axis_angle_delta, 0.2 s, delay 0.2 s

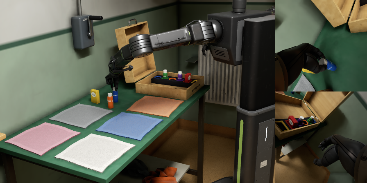R 511 -232 983, 0 0 -100, 71 70 0, 37, tips 13 14 105, 20 64 106, 5 65 106, -9 34 55, -18 33 50. L 496 475 902, 0 0 -100, -100 9 0, 17, tips 13 -23 104, 21 -52 106, 5 -53 105, -8 -33 50, -18 -33 45. Base. Camera -1177 1295 1532, 82 -47 -33, -51 -86 -4

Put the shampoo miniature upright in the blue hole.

right position: 0.0 0.0 0.0; rotation: 1.00 0.08 0.03 0.1; gripper: 3.8; thumb: 0.0 0.0 0.0; index: 0.0 0.0 0.0; middle: 0.0 0.0 0.0; ring: 0.0 0.0 0.0; little: 0.0 0.0 0.0
left position: 0.0 0.0 5.3; gripper: 0.2; thumb: 0.2 -1.6 -0.5; index: -0.1 0.8 -0.3; middle: 0.0 0.7 -0.3; ring: 0.0 -0.1 -0.2; little: 0.0 -0.1 -0.2
base: 0.0 0.0 0.0
